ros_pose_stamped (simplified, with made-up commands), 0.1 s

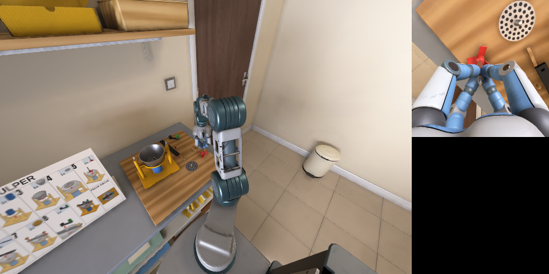R 450 -302 104, 0 0 -100, 99 17 0, 7, tips 0 -14 157, 13 0 157, 0 12 157, -13 0 157. Base. Camera 1 104 701, 54 -52 -66, -70 -72 0
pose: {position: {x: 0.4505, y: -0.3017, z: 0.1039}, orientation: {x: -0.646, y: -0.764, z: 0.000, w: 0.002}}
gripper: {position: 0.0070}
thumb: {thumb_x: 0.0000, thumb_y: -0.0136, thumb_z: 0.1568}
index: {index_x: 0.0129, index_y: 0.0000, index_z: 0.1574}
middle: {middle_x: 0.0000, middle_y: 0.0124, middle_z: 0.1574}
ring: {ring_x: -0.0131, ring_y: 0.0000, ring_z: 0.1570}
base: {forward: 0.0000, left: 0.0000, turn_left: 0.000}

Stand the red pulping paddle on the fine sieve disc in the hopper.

pose: {position: {x: 0.4504, y: -0.3016, z: 0.1043}, orientation: {x: -0.646, y: -0.764, z: 0.000, w: 0.002}}
gripper: {position: 0.0000}
thumb: {thumb_x: 0.0000, thumb_y: -0.0003, thumb_z: 0.1495}
index: {index_x: -0.0094, index_y: 0.0000, index_z: 0.1439}
middle: {middle_x: 0.0000, middle_y: -0.0098, middle_z: 0.1440}
ring: {ring_x: 0.0081, ring_y: 0.0000, ring_z: 0.1437}
